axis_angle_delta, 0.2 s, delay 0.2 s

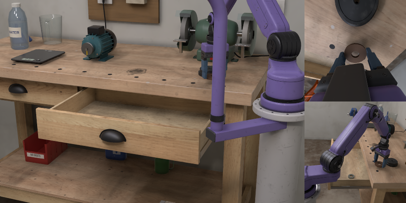R 544 -101 917, 0 0 -100, -18 -98 0, 66. Camera -1015 836 1436, 87 -38 -33, -40 -92 -1

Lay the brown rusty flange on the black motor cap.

position: 0.8 -0.4 2.9; gripper: 5.6
